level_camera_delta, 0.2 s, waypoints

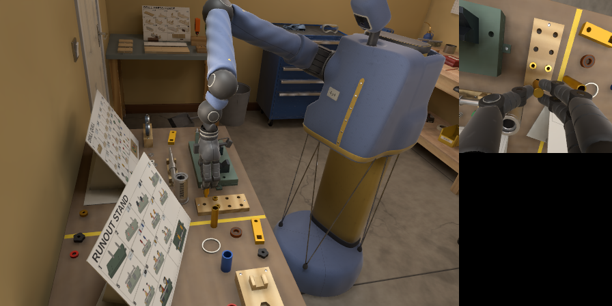R -19 732 959, 1 100 -4, 34 -4 -94, 7, tips 0 -14 176, 15 15 178, -15 16 178. Base. Camera 845, 4 53 84, 100 -8 0

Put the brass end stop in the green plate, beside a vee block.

R512472529500476500493t500507497i500494498m500495498
